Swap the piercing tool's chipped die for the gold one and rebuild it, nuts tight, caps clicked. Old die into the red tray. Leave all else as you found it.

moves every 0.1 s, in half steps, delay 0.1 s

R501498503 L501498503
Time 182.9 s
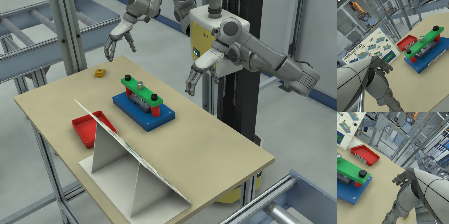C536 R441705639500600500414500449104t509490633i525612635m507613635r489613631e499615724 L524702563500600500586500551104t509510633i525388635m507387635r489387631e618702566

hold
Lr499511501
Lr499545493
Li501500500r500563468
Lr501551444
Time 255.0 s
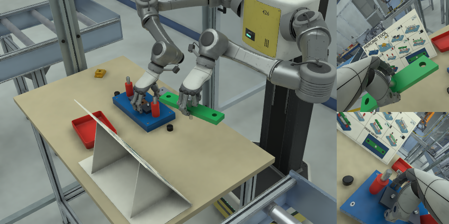C536 R469735580500600500420500440066t512509634i526592636m507592636r489543571e471666682 L511698524500600500563500578042t514479634i526422635m507421635r489453560e603659496

Rt500503501m500498500 Lt502457484
R501500503t501506501i500496500m500495500 Lt502457484
Rt501505500m500495500 Lt502457484m499521492
R501500503i500496500m500495500 Lt502457484
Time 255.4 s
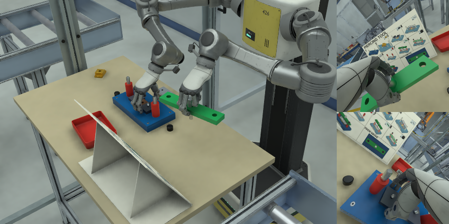C536 R469735580500600500420500440059t512513634i526590636m507588636r489543571e471666682 L511698524500600500563500578042t514479634i526422635m507421635r489453560e603659496

Rt501503500i500496500m500495500 Lt502457485
Rt501504500i500495500m500494500 Lt502457485
Rt500499500i500495500m500494500 Lt502457484
Ri500494500m500499500 Lt502457484
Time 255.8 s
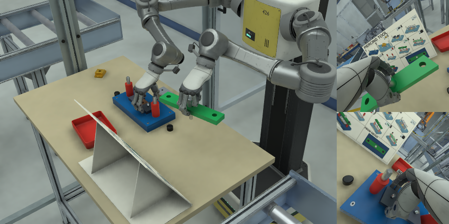C536 R469735580500600500420500440052t513516634i526584636m507583636r489543571e471666682 L511698524500600500563500578042t514479634i526422635m507421635r489453560e603659496

Ri500494500m500500499 Lt502457484
Rt500505500i500497500m500496499 Lt502457485
Rt501515499i499493499m500491498r500501498 Lt502457485
R503492503t502524496i499488497m500487497r500500497 Lt502457484
R501486503t502527495i499486497m499486496r500500497 Lt502457484
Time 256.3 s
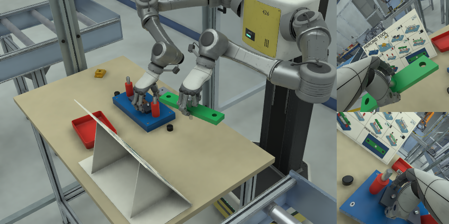C536 R469735580500600500420500440049t513516634i526582636m507582636r489544570e471666682 L511698524500600500563500578042t514479634i526422635m507421635r489453560e603659496

R503484503t502527494i498484496m499484495r500500497 Lt502457484
Rt502527494i498485497m499485496r500500497 Lt502457485
R503492503t502527494r500500497 Lt502457485
Rt502527495r500501497 Lt502457484
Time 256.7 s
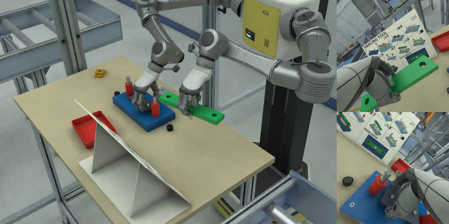C536 R469734580500600500420500440048t513517634i526581636m507581636r489544566e471665682 L511698524500600500563500578042t514479634i526422635m507421635r489453560e603659496

Rt502527495r500501497 Lt502457484
R500494504t502527494r500501497 Lt502457484
R502490505t502527494r500501497 Lt502457485
R503484503t501527494 Lt502457485
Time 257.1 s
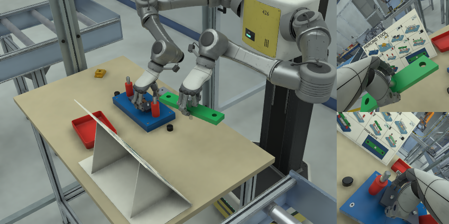C536 R469733580500600500420500440048t513517634i526581636m507581636r489545562e471665682 L511698524500600500563500578042t514479634i526422635m507421635r489453560e603659496

R503470503t501527494r500501499e499478497 Lt502457484e496498500
R503458503t501527494r500501499e499466497 Lt502457484
R503456503t501527494e497472501 Lt502457484
R507462505t501527494e500480500 Lt502457485
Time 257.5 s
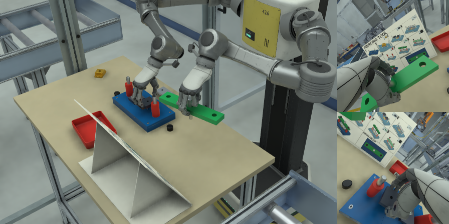C536 R469727580500600500420500440048t513516634i526581636m507581636r489546560e471661682 L511698524500600500563500578042t514479634i526422635m507421635r489453560e603659496

R524466520t501527494e500484511 Lt502457485
R546468535t501527494e500484517 Lt502457484
R567484548t501527494e498496523 Lt502457484
R579498546t501528494e497504512 Lt502457484
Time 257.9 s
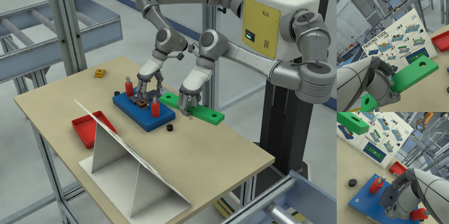C536 R475721584500600500420500440048t513516634i525581636m507581636r489546560e471657685 L511698524500600500563500578042t514479634i526422635m507421635r489453560e603659496

R585526535t501528494e498526493 Lt502457485
R586540517t501528494e502536468 Lt502457485
R583554502t501528494e504546450 Lt502457484
R578554492t501528494i499486497 Lt502457484
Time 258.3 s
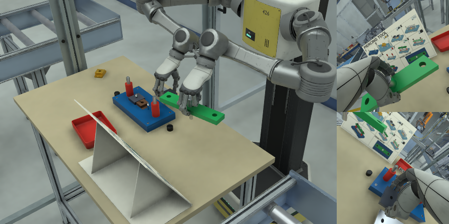C536 R492727590500600499420499440048t513516634i525581636m507581636r489546560e470661684 L511698524500600500563500578042t514479634i526422635m507421635r489453560e603659496

R569558493t501528494 Lt502457484
R556554494t500528494 Lt502457485
R532540500t500528494 Lt502457485
R512522503t500528494 Lt502457484
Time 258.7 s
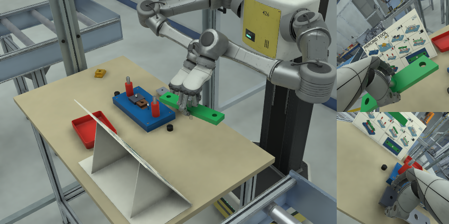C536 R505740587500600500420500440048t513516634i526580636m507581636r489546560e472672674 L511698524500600500563500578042t514479634i526422635m507421635r489453560e603659496

R501512503t500528494 Lt502457484
R501510503t500528494 Lt502457484
R500506504t500528494 Lt502457485
Rt500528494 Lt502457485
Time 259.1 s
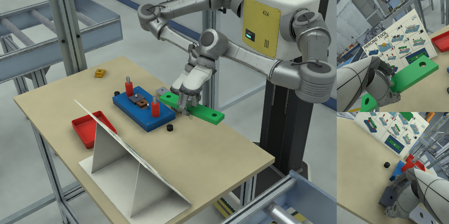C536 R505743587500600500420500440048t513516634i526580636m507581636r489546560e473676673 L511698524500600500563500578042t514479634i526422635m507421635r489453560e603659496

Rt500528494 Lt502457484
Rt500528494 Lt502457484
Rt500528494 Lt502457484
Rt500528494m500485495 Lt502457484
R501498503t500514498i499493499m500492498 Lt502457484
Rt500501500i499500500m499500500 Lt502457485
R501496503t500499500i500501500m499501500 Lt502457485
Rm500501500 Lt502457484
Ri500501500m500501500 Lt502457484
Rt500500499i500501500m500501500 Lt502457484
Rt499496500i500505500m500505500r500500501 Lt502457484
Rt499493500i500509500m500509500r500498505 Lt502457484
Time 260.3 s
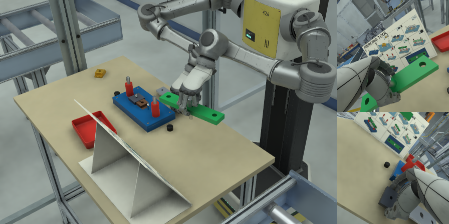C536 R505743587500600500420500440054t512513634i526583636m507583636r489546560e473676673 L511698524500600500563500578042t514479634i526422635m507421635r489453560e603659496

R501490503i500508500r500499506 Lt502457484
R501478503t500499500r500499506e499480497 Lt502457484
R487462510t500502500r500499506e495466513 Lt502457484
R462448521e488450542 Lt502457484
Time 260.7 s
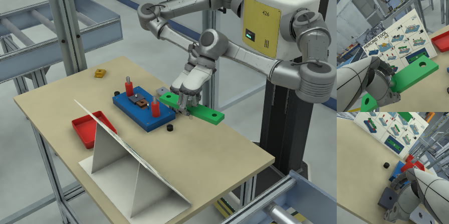C536 R505741587500600500420500440068t512507634i526591636m507591636r489545566e473675673 L511698524500600500563500578042t514479634i526422635m507421635r489453560e603659496

R436444533r500499503 Lt502457484
R416450538 Lt502457484
R403460535 Lt502457484
R397472528e497466574 Lt502457484
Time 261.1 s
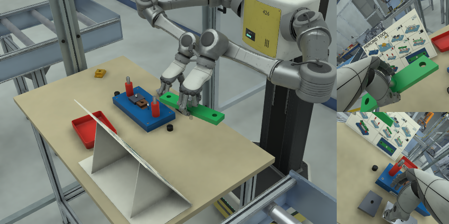C536 R493731593500600500420500440066t512509634i526592636m507592636r489543571e470664685 L511698524500600500563500578042t514479634i526422635m507421635r489453560e603659496

R392482518e501474556 Lt502457484
R391490509e501480541 Lt502457484
R395502504e501492526 Lt502457484
R404516503e501508513 Lt502457484
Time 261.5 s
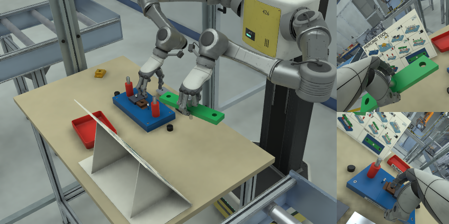C536 R468727597500600500420501440066t512509634i526592636m507592636r489543571e471658699 L511698524500600500563500578042t514479634i526422635m507421635r489453560e603659496

R432528503e498518506 Lt502457484
R469536503 Lt502457484
R495530502 Lt502457484
R504516501 Lt502457484
